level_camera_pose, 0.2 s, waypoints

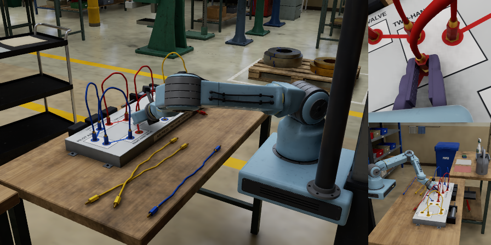R -170 619 1397, -60 53 59, 70 -1 72, 14. Base. Camera 685, 0 42 91, 100 -1 0
R457655599440553559570499572014 B500500500

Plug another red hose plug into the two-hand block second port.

R460647597439553560570499572026
